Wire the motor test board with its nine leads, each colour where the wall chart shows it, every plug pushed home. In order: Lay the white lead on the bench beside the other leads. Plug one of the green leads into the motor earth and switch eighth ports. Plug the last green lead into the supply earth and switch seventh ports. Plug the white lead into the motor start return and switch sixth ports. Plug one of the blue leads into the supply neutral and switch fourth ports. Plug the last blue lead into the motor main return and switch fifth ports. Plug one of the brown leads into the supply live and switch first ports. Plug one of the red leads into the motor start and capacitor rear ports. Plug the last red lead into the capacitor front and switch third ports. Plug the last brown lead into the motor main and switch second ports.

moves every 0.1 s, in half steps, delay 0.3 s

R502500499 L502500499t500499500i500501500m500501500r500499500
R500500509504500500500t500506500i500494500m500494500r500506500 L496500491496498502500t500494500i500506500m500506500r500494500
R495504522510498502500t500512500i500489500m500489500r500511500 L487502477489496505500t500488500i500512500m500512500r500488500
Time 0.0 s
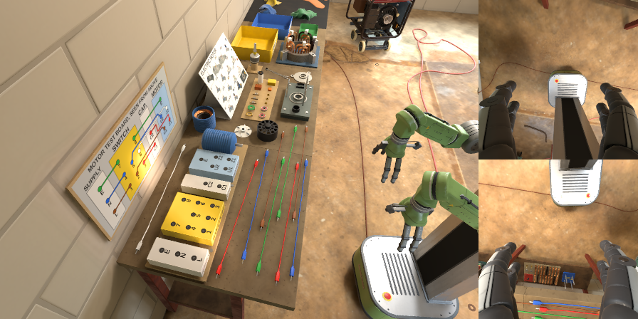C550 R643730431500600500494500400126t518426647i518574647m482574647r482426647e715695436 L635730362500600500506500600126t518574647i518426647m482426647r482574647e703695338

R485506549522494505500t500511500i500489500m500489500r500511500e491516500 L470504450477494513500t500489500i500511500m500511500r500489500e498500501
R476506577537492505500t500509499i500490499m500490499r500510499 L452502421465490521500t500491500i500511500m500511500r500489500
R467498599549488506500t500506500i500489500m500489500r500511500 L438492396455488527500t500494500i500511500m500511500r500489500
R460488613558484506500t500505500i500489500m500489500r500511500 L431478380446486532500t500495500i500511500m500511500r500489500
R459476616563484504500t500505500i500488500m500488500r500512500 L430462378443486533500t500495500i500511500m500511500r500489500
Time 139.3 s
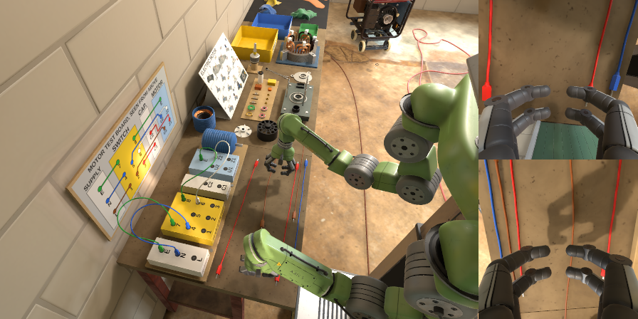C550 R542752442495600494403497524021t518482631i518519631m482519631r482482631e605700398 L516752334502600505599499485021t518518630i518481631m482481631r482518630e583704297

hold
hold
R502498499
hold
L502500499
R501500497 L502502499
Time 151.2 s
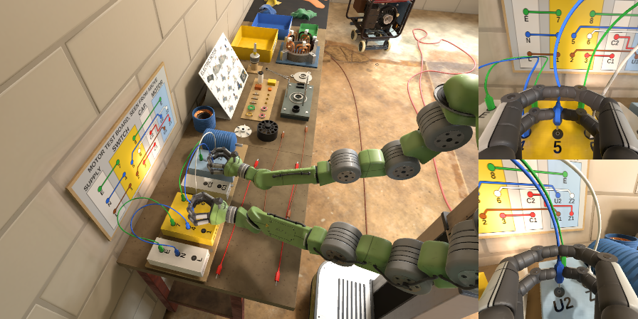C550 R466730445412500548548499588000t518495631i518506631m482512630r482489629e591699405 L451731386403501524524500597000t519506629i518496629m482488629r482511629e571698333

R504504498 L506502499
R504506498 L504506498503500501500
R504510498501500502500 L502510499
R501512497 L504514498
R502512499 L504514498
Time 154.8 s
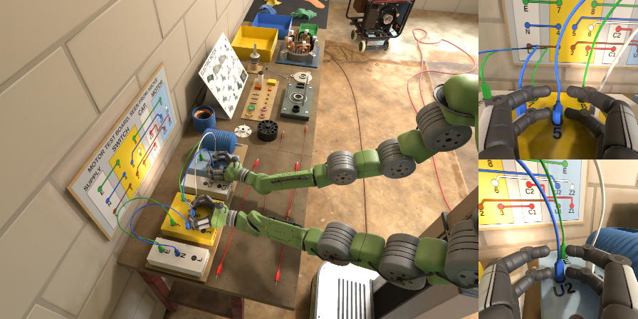C550 R466738445412500548548500588023t518480631i518519630m482519630r482481630e590702405 L451737386403500524524499597024t518520631i518480630m482481631r482519631e571700334

R532492487504492494500 L533492491496508495500
R530492488505486491500 L532490494495514494500
R529490491506482489500 L531492495493520490500
R528490494507480488500 L530490497491522491500
R526488494509478487500 L530490497491524491500
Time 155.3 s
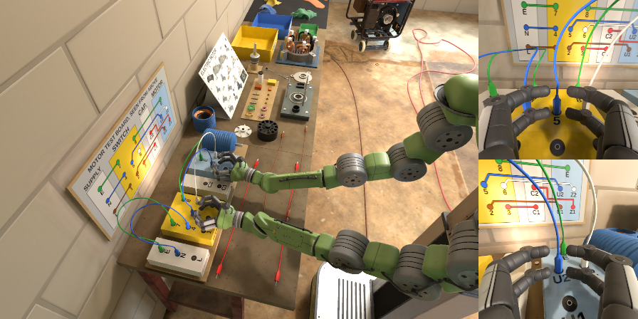C550 R473736442410503543543496590021t518481631i518519630m482519630r482481630e601704404 L459736384405504530530501595022t518519631i518481630m482481630r482519631e580703328

R526490494508478485500 L528492498490524489500
R524490495507478486500 L528492498490522489500
R524490495507478488500 L526492499490522489500
R526490499508478485500 L527494501489524490500
R526490499510478484500 L529492500489526490500
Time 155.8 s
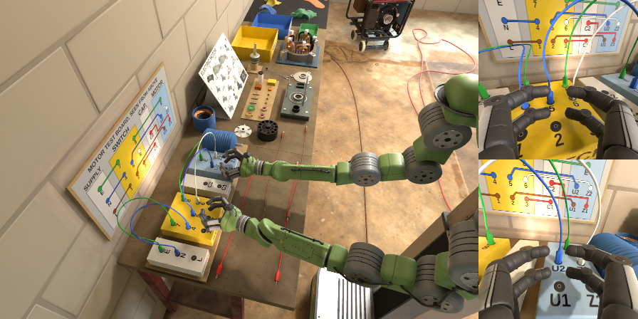C550 R480733440404515523520484597021t518481631i518518630m482518630r482481630e613706406 L467734384416519550552505585022t518519631i518481630m482481630r482518631e587705319

R526488499510478484500 L530492499489526490500
R527486501510476484500 L529492502489526490500
R528488503512476483500 L532494503489528490500
R528488503512476483500 L532496503487528491500
R528488503513476481500 L532496503487528491500
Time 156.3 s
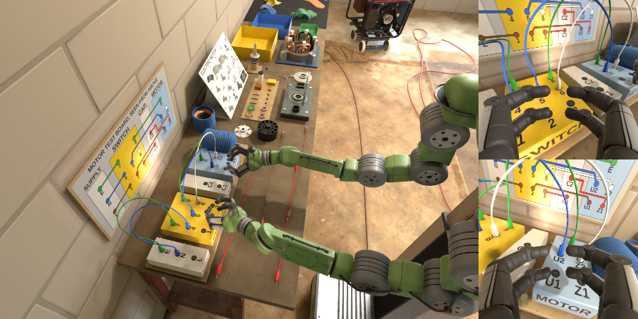C550 R487731440404528504497474596021t518481631i518518630m482518630r482481630e619708408 L475733385432532566571508570022t518519631i518481630m482481630r482518631e589705315

R528488503515476480500 L535496504484530490500
R530488504515474480500 L537498503482530491500
R531488505515474480500 L537500503482530491500
R534486506516474477500 L540500506482532491500
R535488508518474476500 L542502505481532491500
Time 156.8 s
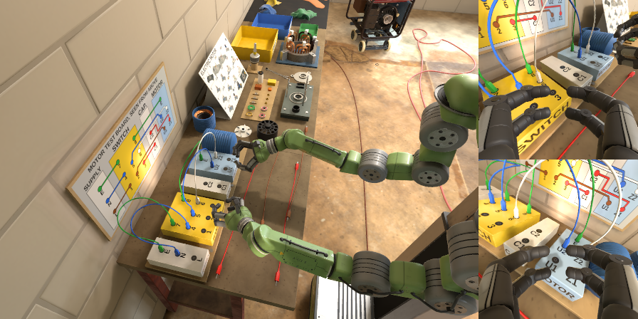C550 R494729440411543489472465589021t518481631i518518630m482518630r482481630e619704411 L484733386452546575586509549022t518519631i518481630m482481630r482518631e587702314

R535488508518474476500 L542504505478532495500
R536488507519474474500 L545508506474534497500
R539488508520474473500 L545510508470532496500
R540490510521472470500 L548516508466530498500
R543492511524472467500 L550518508461528503500
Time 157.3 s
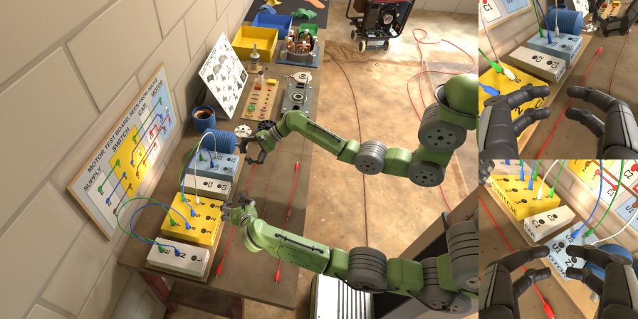C550 R504727442427564478444461573021t518481631i518518630m482518630r482481630e616697416 L496734388478563574597511519022t518519631i518481630m482481630r482518631e583697315

R545492512526474466500 L550524508457524502500
R549496510527474463500 L549528506453516502500
R551500509528474461500 L548532504449510504500
R551508509528476456500 L546538503445508501500
R548518508527480454500 L543542502446508497500
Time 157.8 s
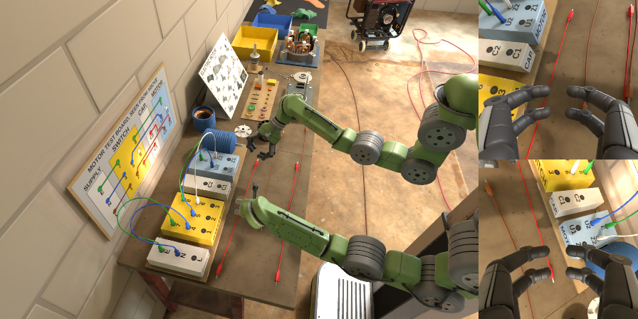C550 R517726445455587480418468547021t518481631i518518630m482518630r482481630e610688419 L509742389492587549599514492022t518519631i518481630m482481630r482518631e583692322

R539526504523484459500 L536540501453510493500
R528528498519488465500 L526534499463510491500
R516520497513494476500 L516524497476508491500
R509512496507498486500 L510512498489506494500
R505504496504498494500 L507504497
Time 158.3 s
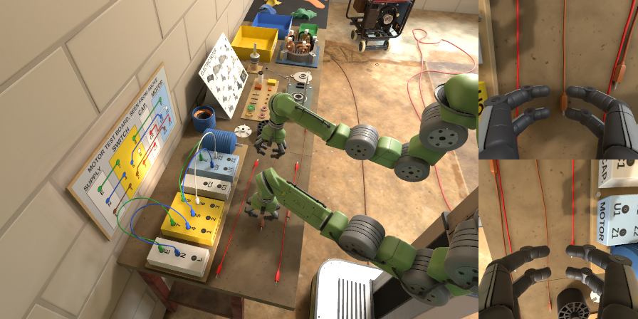C550 R530732448496600498403496526021t518481631i518518630m482518630r482481630e603682418 L520753389498600504597503477022t518519631i518481630m482481630r482518631e581687335

hold
L503498496500500500500
hold
R501498497
hold
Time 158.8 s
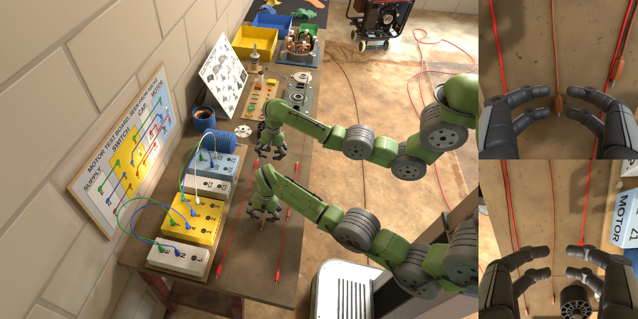C550 R530733448500600500403500525021t518481631i518518630m482518630r482481630e601682417 L521754388499600500597501475022t518519631i518481630m482481630r482518631e580686338

hold
R503498496 L501500497
hold
R503498496
hold
hold
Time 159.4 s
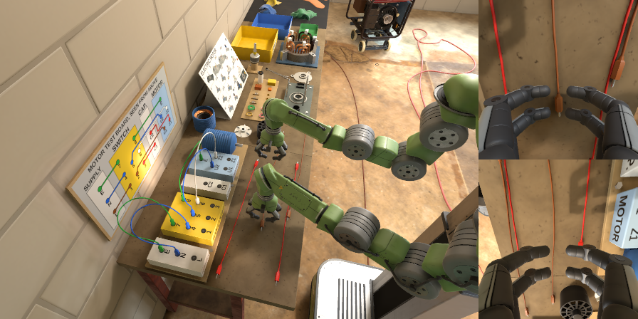C550 R530733448500600500403500525021t518481631i518518630m482518630r482481630e601682417 L521755388500600500597500475022t518519631i518481630m482481630r482518631e580686338

L503504496500498500500
L503508496500496500500
L503516496500494500500
L501522497500492500500
L501526497500492500500
L499526498500494500500
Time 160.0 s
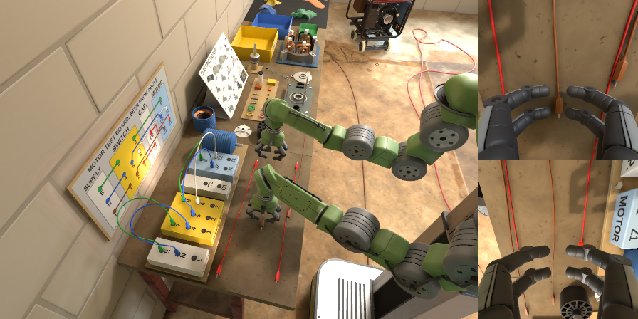C550 R530733448500600500403500525021t518481631i518518630m482518630r482481630e601682417 L521758388500600500598500479022t518519631i518481630m482481630r482518631e580686338

L501520497500496500500
L504512498
hold
hold
Lt500498500i500502500m500502500r500498500
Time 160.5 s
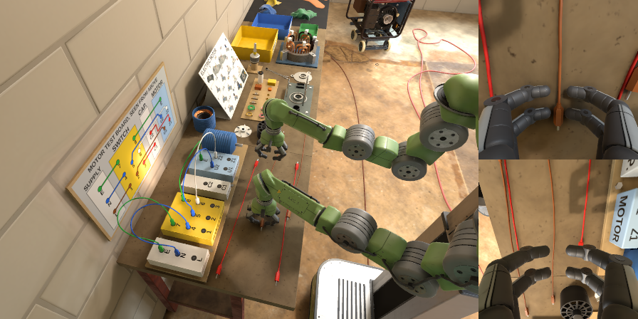C550 R530733448500600500403500525021t518481631i518518630m482518630r482481630e601682417 L520763388500600500599500483021t518518630i518481630m482482630r482518630e579688338

Lt500496500i500505500m500505500r500495500
L503504496
Lt500497501i500504501m500504501r500496501
Lt500497501i500504501m500500501r500500501
L503504496i500505500m500499500
Lt500497500i500505500r500501500
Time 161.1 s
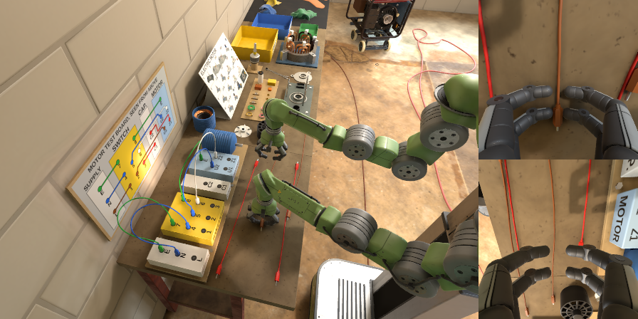C550 R531733448500600500403500525021t518481631i518518630m482518630r482481630e601682417 L520763388500600500598500483013t518515630i518485630m482485630r482514630e579688338

Lt500496500i500505500
Li500505500
Lt500497500i500505500
Lt500497500i500505500
Lt500496500i500505500
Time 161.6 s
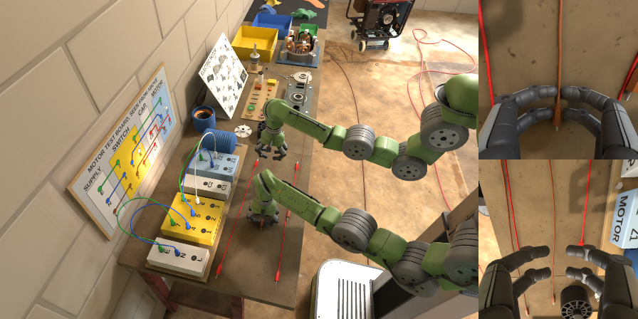C550 R531733448500600500403500525021t518481631i518518630m482518630r482481630e601682417 L520763388500600500598500483002t518509630i518492630m482485630r482515630e579688339

Lt500501500i500501500
Lt500491493i500515489m500515492r500485491
Lt500482485i500528476m500528480r500472479
Lt500476479i500534465m500534470r500466470
Lt500478481i500532469m500532473r500469474
